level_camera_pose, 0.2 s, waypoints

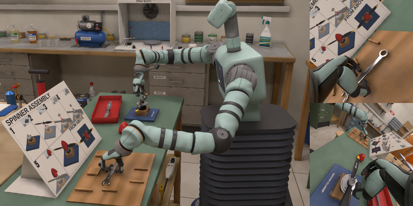R -79 573 1565, 11 99 -3, -44 3 -90, 12, tips 14 22 91, 14 57 92, 5 36 63. L -165 678 1036, -1 100 0, 98 1 -20, 14, tips 14 -21 90, 14 -58 92, 5 -37 62. Base. Camera 683, 0 36 93, 100 1 0
R480643641511599497456503410012t500500500i500500500m500500500 L459670509499600500598501480014t500500500i500500500m500500500 B500500500

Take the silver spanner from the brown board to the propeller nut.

R479643641518598497466504406012t499500500m500500499 L459670509499600500598501480008t501495500i501505500
